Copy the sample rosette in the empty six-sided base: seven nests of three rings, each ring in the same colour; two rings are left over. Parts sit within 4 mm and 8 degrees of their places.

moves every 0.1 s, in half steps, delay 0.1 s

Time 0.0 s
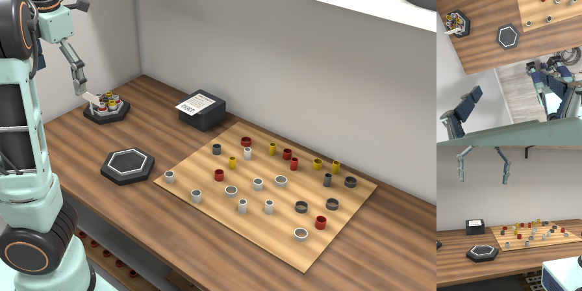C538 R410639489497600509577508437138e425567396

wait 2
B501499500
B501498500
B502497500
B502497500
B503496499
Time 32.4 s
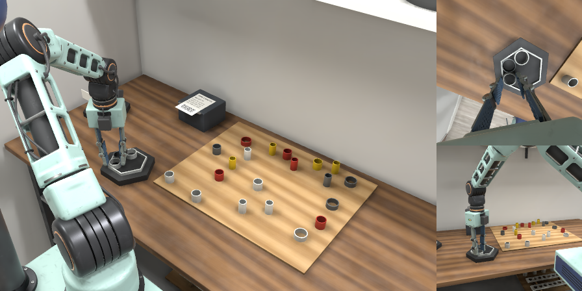C538 R426716516501600501600499505046e408598444

hold
hold
R507480499
R517458497500502500500
R547456495501506501500e517478488
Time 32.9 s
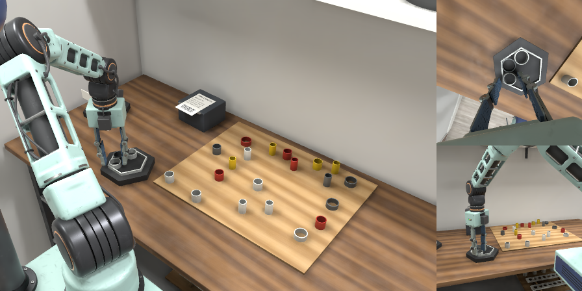C538 R427713516501600501600499504046e410596442

R579468493501510499500
R599480493501512499500
R606488492503514500500
R609494492503516500500
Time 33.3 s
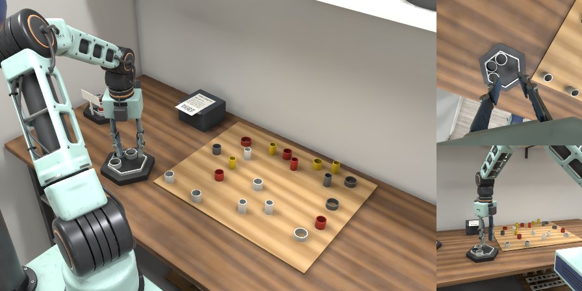C538 R445706514501600502600499497046e417592442

R606500492503516500500
R609500492503516500500e540502519
R609500492504518499500
R606500492503518497500
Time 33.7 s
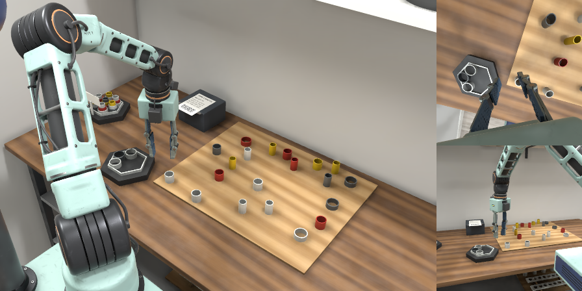C538 R468706512501600504599500484046e427592446

R606500492503518497500
R607500493504520499500
R607500493504520499500
R609500492504520499500e546518522
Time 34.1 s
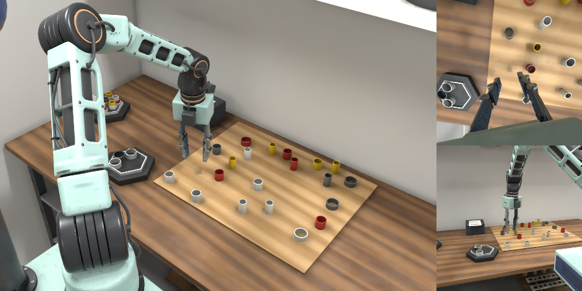C538 R492706510503600507595500470046e438593451

R610500490506520497500
R607500490504520496500
R609500492503520497500
R605502493504520499500
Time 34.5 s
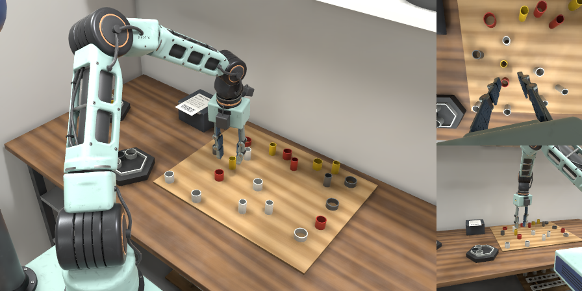C538 R515706507505599509590499456046e450598455

R606500492506520497500
R607498490504520496500e557530516
R609500492504520496500e560536516
R607502490504518496500e564538512
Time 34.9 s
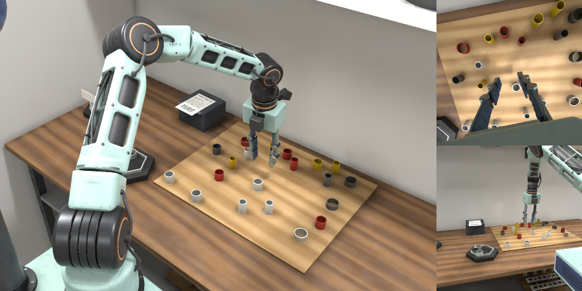C538 R539706505508599510582499443046e464605459

R607500490504518496500
R607500490503518497500
R609500492503518497500
R607504490504516496500
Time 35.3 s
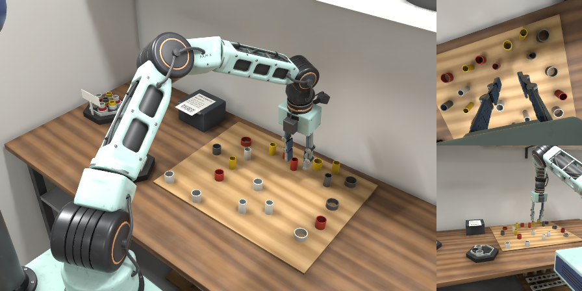C538 R562706503511599510574499432046e480615459

R609506492504516496500
R606514492504514496500
R600526492503512497500
R575540495503510497500
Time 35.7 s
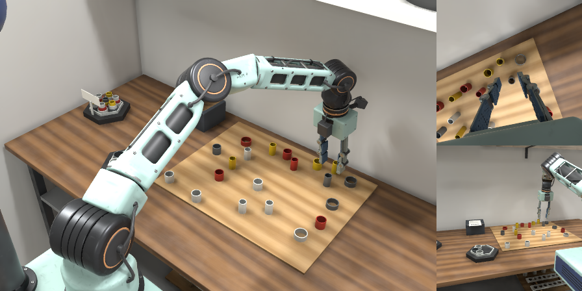C538 R585708501514598511566499425046e500629454

R551550497503508497500
R524544501503504497500
R508534500
R500516503
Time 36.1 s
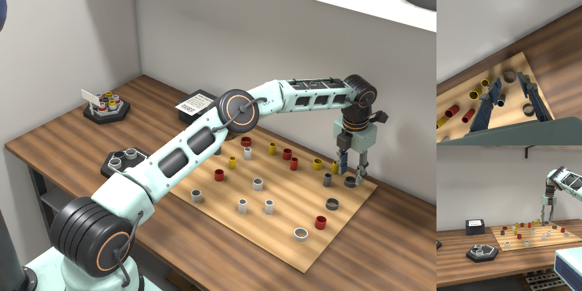C538 R594718500515598511562499421046e506638451

R499506501
hold
hold
R500500500500500500482
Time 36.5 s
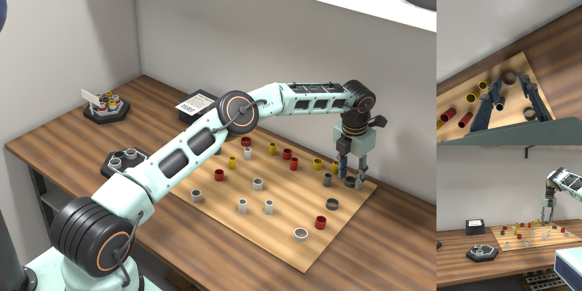C538 R594719500516598511562499422046e506638452

hold
hold
hold
hold
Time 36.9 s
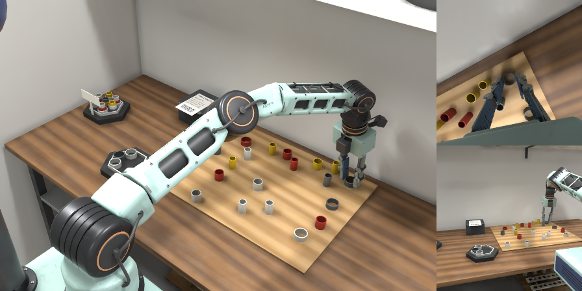C538 R594719500516598511562499422033e506638452

hold
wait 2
R499476501500498500500
R492452503500492500500e483474503
R465436505500484500500
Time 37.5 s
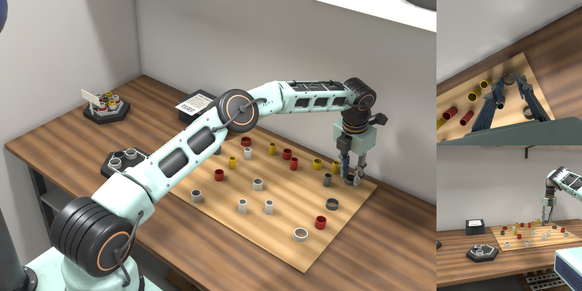C538 R594714500516598512564499423033e505636452

R436438505500478500500
R414452505500472500500
R397468505497468500500
R390486507497466500500
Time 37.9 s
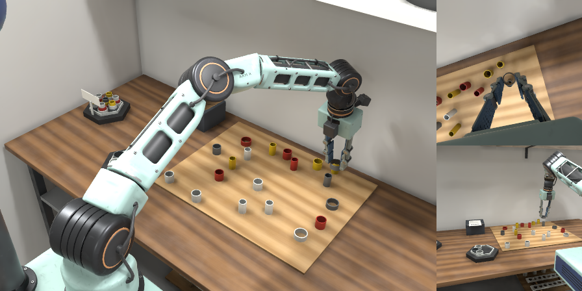C538 R576704501514598515578499438033e488617456

R391494506499466501500
R393498504497464503500e432448495
R398498507497462503500e441456492
R403500508499462501500e448458488
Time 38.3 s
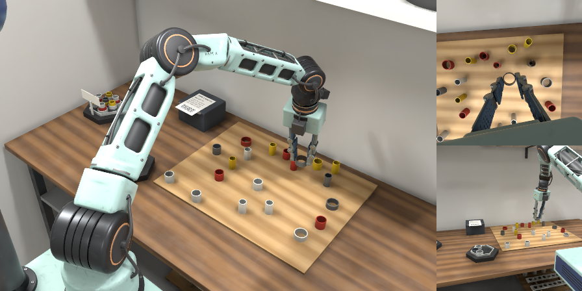C538 R553703503509598518592498461033e473604455

R401500507499462501500
R405500505499464501500
R408500505499464501500
R407500504499462501500
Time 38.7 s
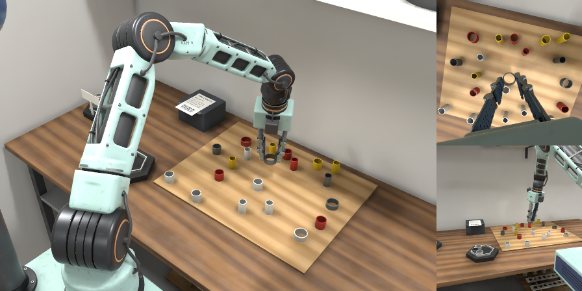C538 R532703504504598519599498488033e463595450

R408498505499462501500
R410500507500462500500e464476479
R410500504500464500500e466478481
R410500504499464501500e469480481
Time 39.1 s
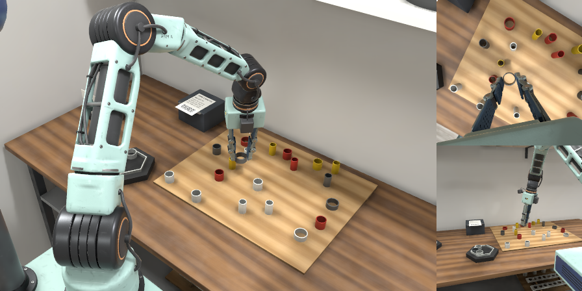C538 R512703506499598519599498516033e455589445

R408498505499462501500e471480481
R408500505499462501500e474482481
R407500504499464501500e474484481
R404500504499464501500e473486482
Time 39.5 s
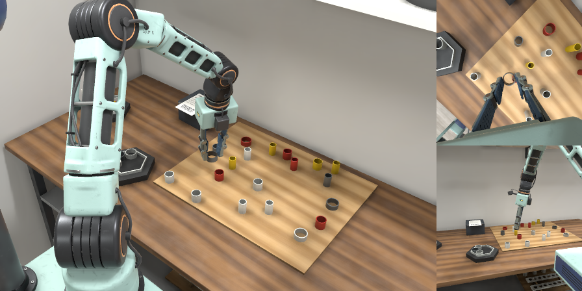C538 R492703507493598517590498544033e449585441

R402500505501464501500e474488483
R400500505501462501500
R395500504499462501500
R397500505499464501500
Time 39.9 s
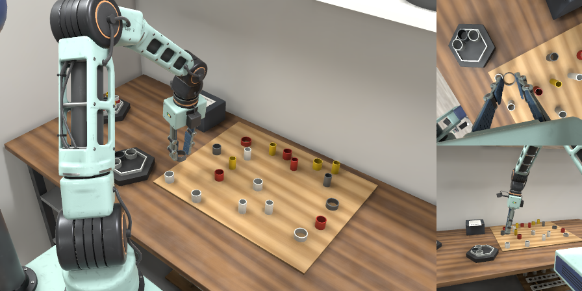C538 R470703508488598515575499567033e443582437

R393502507500464500500
R391504506500466500500
R395508504500470500500e465504499
R407516504499476501500e466508503
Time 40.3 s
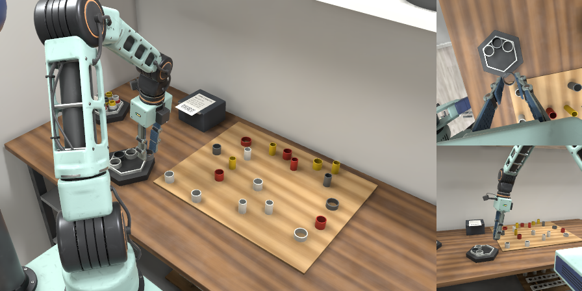C538 R447704510486598511555499583033e436582436

R424522504500482503500e475510509
R453524502501488501500e486510511
R477524500501492501500
R492516500
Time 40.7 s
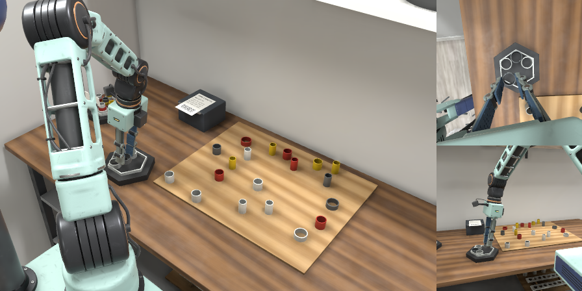C538 R436709510484598510546499589033e432584438

hold
hold
R501506501
R501514501
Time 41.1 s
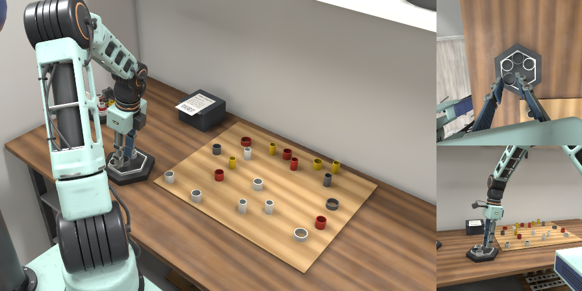C538 R435710511484598510546499589033e432584439

R501518501
R500518500
R499518499
R499514499
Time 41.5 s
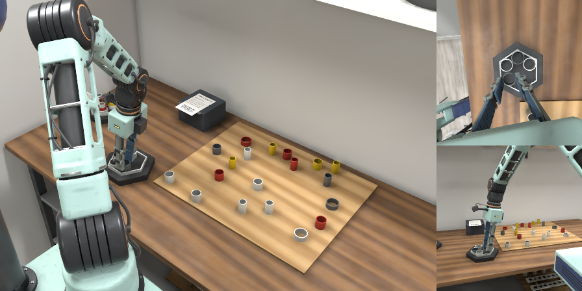C538 R435714511484598510546499589033e432586441

R499510496
R497506494
R496502496
R496500496
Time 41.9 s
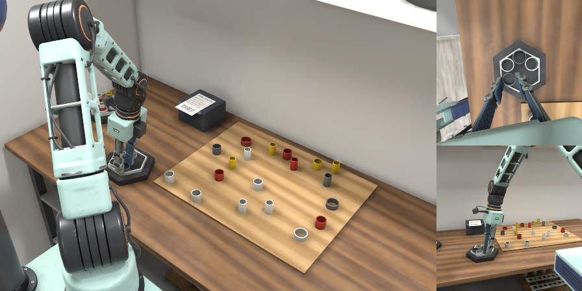C538 R435716510484598510546499589033e432586441

hold
hold
R500500500499498499513
hold
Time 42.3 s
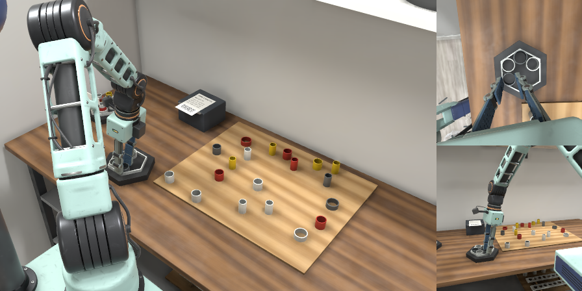C538 R435716510484598509546499589035e432586441

R500500500500500500500
hold
hold
hold
R506478497500504500500
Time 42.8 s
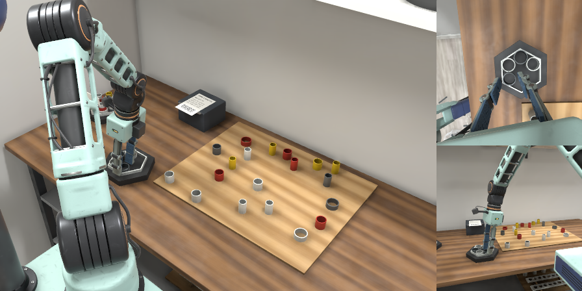C538 R435716510484598509546499589046e432586441

R517458491500508500500
R546456475499516499500
R576468462497524497500
R593482456497530497500e521478470
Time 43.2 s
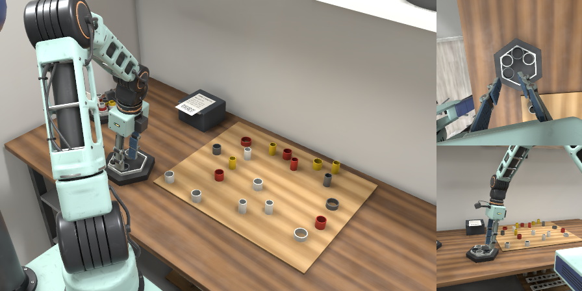C538 R442708506486598510553499584046e435581434

R597490452497536497500e520484477
R596496454497538497500e520486483
R593500456496538496500e520492488
R587502459496536496500e515496493
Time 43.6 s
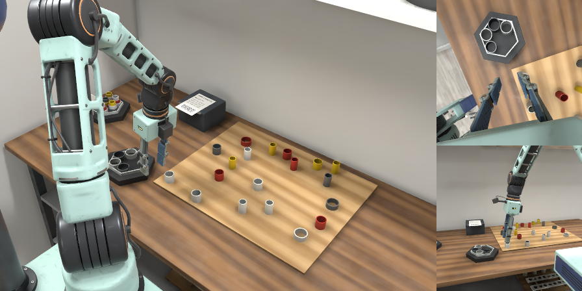C538 R462706495490599512574499567046e440577429

R583500458494536497500e514498497
R583498458494538497500e514498500
R580500461496538496500e514500503
R580502461497538497500e514502505
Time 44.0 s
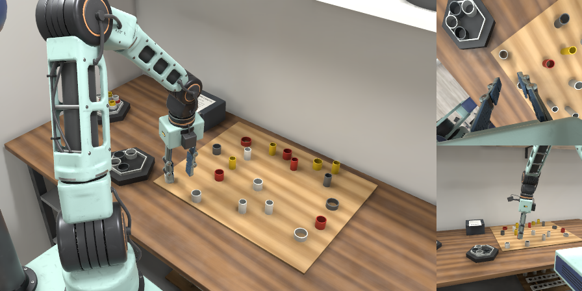C538 R480706486495599511590500544046e443577429

R577500464496538499500
R577500464494538497500
R577500464494536497500
R577500461496538499500
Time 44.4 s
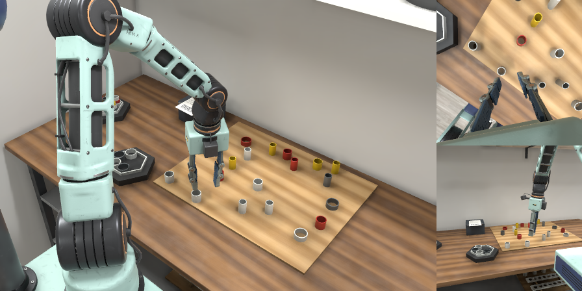C538 R497706478499600509599499517046e447578431

R577500461496538499500
R580500461496538499500e523518525
R580500461496536499500e526520528
R583502458494536500500e533522529
